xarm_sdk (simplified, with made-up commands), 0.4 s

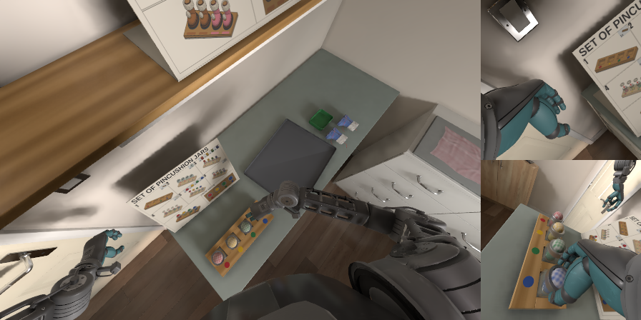R 224 -113 88, 0 0 -100, -9 100 0, 57, tips 15 10 124, 24 83 125, 6 83 126, -10 40 66. L 296 428 209, 0 2 -100, -96 -28 -1, 29, tips 15 -25 124, 24 -69 125, 6 -69 126, -10 -40 66. Base. Head -19 69. Camera 213 -18 870, 34 -12 -93, -33 -94 0
right.set_servo_cartesian([223.7, -113.0, 87.8, -179.9, 0.3, -174.9])
right.set_gripper_position(509)
right.move_thumb(15.1, 10.2, 124.5)
right.move_index(23.5, 82.5, 125.4)
right.move_middle(6.4, 82.8, 125.8)
right.move_ring(-10.3, 40.3, 65.6)
left.set_servo_cartesian([295.8, 428.4, 208.7, -179.5, 1.0, -73.8])
left.set_gripper_position(256)
left.move_thumb(14.7, -25.0, 124.3)
left.move_index(23.6, -68.8, 125.2)
left.move_middle(6.3, -69.2, 125.7)
left.move_ring(-10.2, -40.4, 65.7)
base.move(0.0, 0.0, 0.0)
head.move(-19.2, 68.7)

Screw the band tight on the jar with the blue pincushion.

right.set_servo_cartesian([224.1, -113.1, 87.9, -179.9, 0.3, -175.9])
right.set_gripper_position(332)
right.move_thumb(15.2, 10.8, 124.5)
right.move_index(23.5, 75.1, 125.4)
right.move_middle(6.4, 79.6, 124.8)
right.move_ring(-10.4, 40.8, 65.4)
left.set_servo_cartesian([295.9, 428.5, 208.8, -179.5, 1.0, -73.8])
left.set_gripper_position(260)
left.move_thumb(14.6, -24.8, 124.4)
left.move_index(23.4, -69.2, 125.9)
left.move_middle(6.3, -69.4, 125.8)
left.move_ring(-10.2, -40.4, 65.8)
base.move(0.1, -0.1, 0.0)
head.move(-19.1, 68.7)
